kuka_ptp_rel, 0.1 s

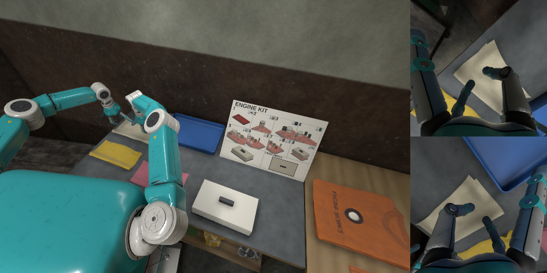R joints 107 11 -106 44 -65 70 57, 599 -10 67, 15 -3 -99, -98 14 -16, 24, tips 0 -19 123, 96 0 108, 0 19 123, -92 0 112. L joints 94 35 -89 54 -81 72 30, 643 179 65, 16 -3 -99, 98 -13 17, 24, tips 0 19 123, 96 0 108, 0 -19 123, -92 0 112. Torso joints 357. Base. Camera -98 -379 782, 69 6 -72, 11 -99 3

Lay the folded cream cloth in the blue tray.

R: PTP_REL {A1 0.50, A2 -0.16, A3 -1.29, A4 1.15, A5 2.50, A6 -0.43, A7 -0.45}
R: GRIP(24.3)
L: PTP_REL {A1 -0.19, A2 0.72, A3 -0.29, A4 2.21, A5 0.32, A6 0.66, A7 1.88}
L: GRIP(24.7)
SET_torso({t1 1.2})
